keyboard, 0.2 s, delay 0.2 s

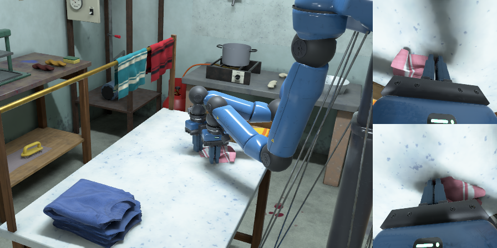R 82 745 1506, 5 100 -2, 86 -3 51, 7. L 141 745 1410, 3 100 3, -98 3 -18, 10. Base. Camera 759, 2 39 92, 100 -5 0

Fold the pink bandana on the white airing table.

R> d2 w1 x3 L> d2 w1 x10
